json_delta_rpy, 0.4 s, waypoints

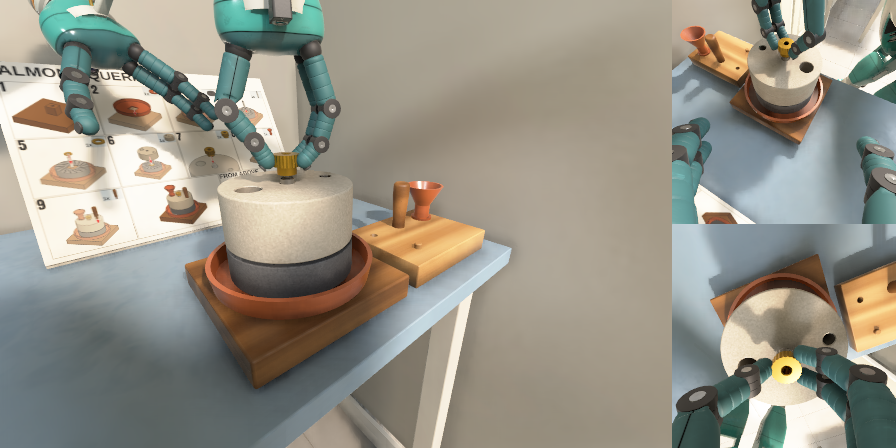R 477 105 962, 0 -2 -100, 49 -87 2, 18, tips 0 -17 145, 12 17 146, -12 18 146. L 519 267 994, -17 -65 -74, -97 26 -1, 126, tips 0 76 146, 12 -74 147, -12 -75 146. Base. Head 8 22. Camera 195 13 1004, 92 13 -37, 14 -99 0

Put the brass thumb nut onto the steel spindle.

{"right": {"position": {"x": 0.9, "y": -0.8, "z": -1.2}, "rotation": {"roll": -0.3, "pitch": 0.3, "yaw": -31.8}, "grip": 0.02, "thumb": {"thumb_x": 0.0, "thumb_y": 9.6, "thumb_z": -3.5}, "index": {"index_x": 0.0, "index_y": -6.5, "index_z": -2.1}, "middle": {"middle_x": 0.0, "middle_y": -9.1, "middle_z": -2.9}}, "left": {"position": {"x": 0.2, "y": -0.1, "z": 0.0}, "thumb": {"thumb_x": 0.0, "thumb_y": 0.2, "thumb_z": 0.1}, "index": {"index_x": 0.0, "index_y": 0.1, "index_z": 0.1}, "middle": {"middle_x": 0.0, "middle_y": 0.1, "middle_z": 0.1}}, "base": {"forward": 0.1, "left": 0.0, "turn_left": 0.0}}
